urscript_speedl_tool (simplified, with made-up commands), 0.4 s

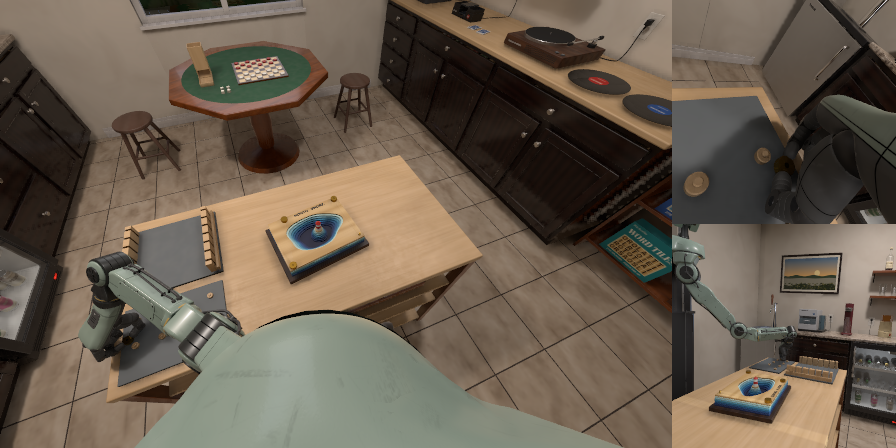R -598 790 164, 0 100 0, -55 0 -84, 8, tips 23 36 128, 24 74 130, 8 53 78, -13 50 70. Base. Camera 796, 0 80 59, 100 0 0

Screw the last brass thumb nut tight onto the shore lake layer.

speedl(in_tool([-0.001, -0.002, -0.012, 0.00, 0.00, 0.00]), a=5)
rq_move(255)
set_thumb([0.000, 0.000, 0.000])
set_index([0.000, 0.000, 0.000])
set_middle([0.000, 0.003, -0.002])
set_ring([0.000, 0.002, -0.003])
set_base([0.000, 0.000, 0.000])
